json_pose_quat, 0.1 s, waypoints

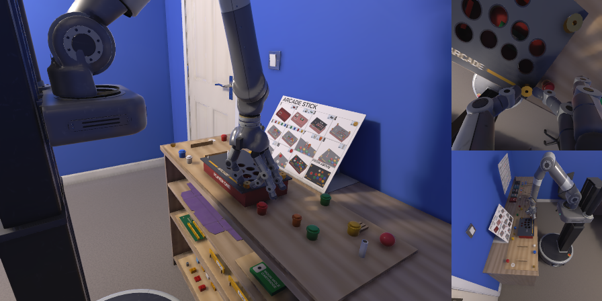R 436 -105 97, 0 0 -100, 45 -89 0, 20, tips 0 -23 175, 30 101 174, 0 21 178, -30 97 176. Base. Camera -5 -688 477, 49 79 -36, 85 -53 1
{"arm": {"position": [0.436, -0.105, 0.097], "rotation": [0.002, -0.973, -0.229, -0.001], "gripper": 0.020, "thumb": [0.000, -0.023, 0.175], "index": [0.030, 0.101, 0.174], "middle": [0.000, 0.021, 0.178], "ring": [-0.030, 0.097, 0.176]}, "base": [0.000, 0.000, 0.000]}

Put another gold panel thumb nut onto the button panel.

{"arm": {"position": [0.436, -0.104, 0.097], "rotation": [0.000, -1.000, 0.009, 0.003], "gripper": 0.006, "thumb": [0.000, -0.016, 0.173], "index": [0.030, 0.108, 0.170], "middle": [0.000, 0.009, 0.173]}}
